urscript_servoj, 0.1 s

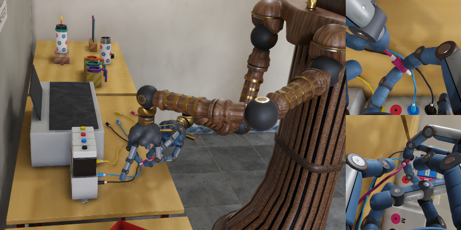R joints -12 4 -14 114 18 -45 29, 707 119 90, 75 60 -28, 59 -43 68, 48, tips 0 -32 179, 36 0 179, 0 35 179, -35 0 179. L joints 34 83 -95 84 84 -84 0, 766 166 70, 0 -1 -100, -63 78 0, 9, tips 0 14 162, 128 0 172, 0 -15 162, -128 0 172. Torso joints 342. Base. Camera 1213 1594 959, -33 -85 -41, -94 32 9
servoj([-0.2035, 0.0617, -0.2396, 1.9961, 0.3187, -0.7914, 0.5002]) # right
rq_move(193) # right
set_thumb([0.000, -0.032, 0.179]) # right
set_index([0.036, 0.000, 0.179]) # right
set_middle([0.000, 0.035, 0.179]) # right
set_ring([-0.035, 0.000, 0.179]) # right
servoj([0.5998, 1.4482, -1.6571, 1.4737, 1.4585, -1.4696, -0.0072]) # left
rq_move(244) # left
set_thumb([0.000, 0.014, 0.162]) # left
set_index([0.128, 0.000, 0.172]) # left
set_middle([0.000, -0.015, 0.162]) # left
set_ring([-0.128, 0.000, 0.172]) # left
set_torso([0.342])
set_base([0.000, 0.000, 0.0000])

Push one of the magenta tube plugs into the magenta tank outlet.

servoj([-0.2205, 0.1189, -0.2492, 1.9084, 0.2996, -0.7519, 0.5283]) # right
rq_move(205) # right
set_thumb([0.000, -0.027, 0.179]) # right
set_index([0.032, 0.000, 0.179]) # right
set_middle([0.000, 0.030, 0.179]) # right
set_ring([-0.030, 0.000, 0.179]) # right
servoj([0.6005, 1.4484, -1.6567, 1.4756, 1.4587, -1.4699, -0.0060]) # left
rq_move(255) # left
set_thumb([0.000, 0.008, 0.159]) # left
set_index([0.129, 0.000, 0.171]) # left
set_middle([0.000, -0.008, 0.158]) # left
set_ring([-0.129, 0.000, 0.171]) # left
set_base([0.000, 0.000, -0.0001])
